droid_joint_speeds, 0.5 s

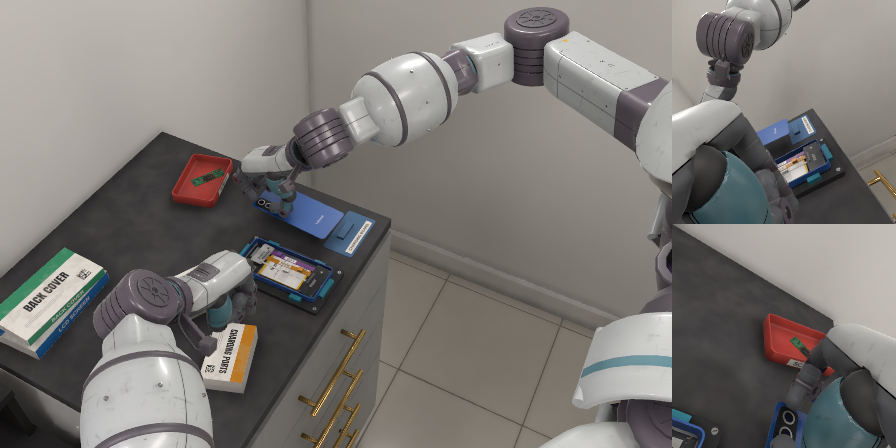R joints 100 45 -88 106 40 -73 77, 786 -150 938, 5 0 -100, 99 -14 5, 16, tips 25 34 134, 25 85 136, 9 56 79. L joints 96 53 -79 100 125 -56 -57, 658 107 994, -9 -28 -96, -3 96 -28, 0, tips 30 -55 100, 26 -59 154, 8 -54 93. Torso joints 477. Base. Camera 218 628 1911, 32 -60 -73, -88 -47 0

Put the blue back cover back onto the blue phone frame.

[-0.02, -0.28, -0.02, 0.09, -0.07, -0.23, 0.21, 1.00, 0.000, 0.000, 0.000, 0.000, 0.000, 0.000, 0.000, 0.000, 0.000, -0.01, 0.00, 0.00, 0.00, 0.00, 0.00, 0.00, 1.00, 0.000, 0.000, 0.000, 0.000, 0.000, 0.000, 0.000, 0.000, 0.000, 0.003, 0.000, 0.000, 0.000]
